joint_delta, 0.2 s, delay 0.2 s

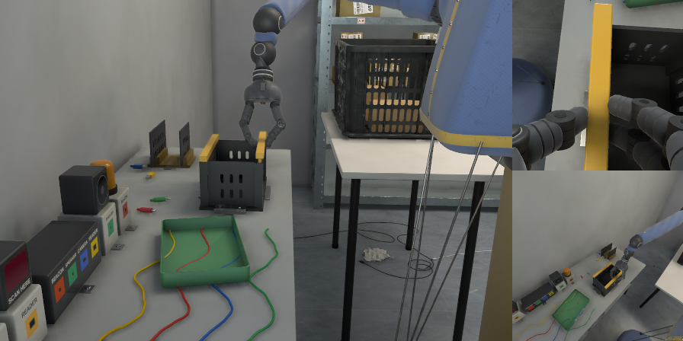R joints 106 42 -118 123 -45 7 164, 617 -60 163, -5 42 -91, 99 10 -1, 15, tips 0 -19 176, 15 18 178, -15 18 178. Torso joints 815. Base. Camera 410 1340 516, 15 -94 -30, -99 -16 0

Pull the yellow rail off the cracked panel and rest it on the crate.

R534497514487482547502485t500527486i500476490m500476490 T499 B500500500
